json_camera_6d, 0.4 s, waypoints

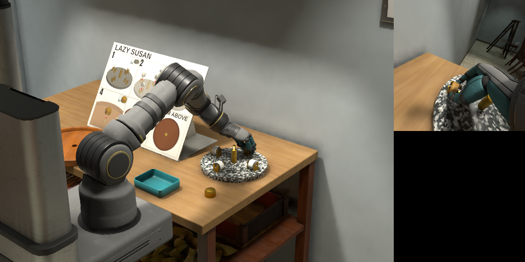R 153 53 1987, 35 63 70, 75 27 -61, 12, tips 13 22 104, 13 57 105, 5 37 59. Base. Camera 917, -1 -91 -42
{"arm": {"position": [0.153, 0.053, 1.987], "rotation": [0.568, -0.733, 0.374, 0.746, 0.266, -0.611], "gripper": 0.012, "thumb": [0.013, 0.022, 0.104], "index": [0.013, 0.057, 0.105], "middle": [0.005, 0.037, 0.059]}, "base": [0.000, 0.000, 0.000]}

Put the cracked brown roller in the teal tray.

{"arm": {"position": [0.150, 0.031, 1.975], "rotation": [0.568, -0.733, 0.374, 0.746, 0.266, -0.611], "gripper": 0.000, "thumb": [0.014, 0.035, 0.101], "index": [0.015, 0.044, 0.101], "middle": [0.005, 0.037, 0.056]}, "base": [-0.001, 0.000, 0.000]}
